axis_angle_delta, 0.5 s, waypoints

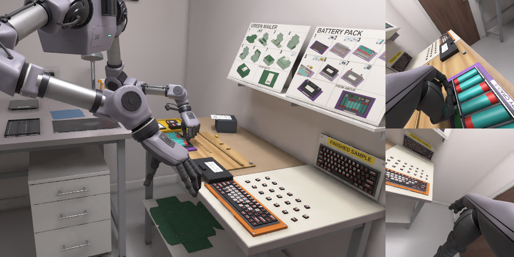R 419 -479 215, 0 0 -100, 100 0 0, 96, tips 15 -12 123, 26 105 124, 5 106 125, -16 106 122, -40 102 103. L 378 304 36, 0 -1 -100, -63 78 -1, 0, tips 15 -40 108, 21 -50 109, 5 -43 69, -11 -40 61, -27 -37 56. Base. Camera 517 -1169 593, -7 95 -32, 99 10 6

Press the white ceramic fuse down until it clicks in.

right position: 0.0 0.0 0.0; thumb: 0.0 0.0 0.0
left position: -0.3 -0.2 -1.9; rotation: 0.37 0.91 -0.20 0.1; gripper: 0.0; thumb: 0.1 -0.8 -0.3; index: -0.1 0.7 -0.4; middle: 0.0 -0.1 -0.5; ring: 0.0 -0.1 -0.4; little: 0.0 -0.2 -0.4
base: 0.0 0.0 0.0
